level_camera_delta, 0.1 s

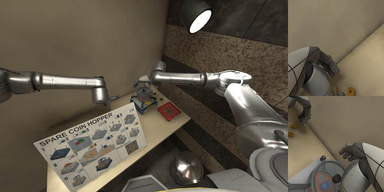R -6 487 555, 2 100 -1, -82 2 57, 104, tips 7 -28 125, 25 131 122, 7 129 124, -11 129 121. L -256 550 453, 0 100 -1, 45 0 -90, 45, tips 14 -20 134, 25 -81 135, 6 -81 135, -11 -82 131. Base. Head -10 44. Camera 648, 0 70 72, 100 0 0

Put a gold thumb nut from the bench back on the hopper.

R501475500500498500500t500500500i500499501m500500500r500501499 L470518499500506500501t500501500i500500501m500501500r500500500 B500500500 E500501
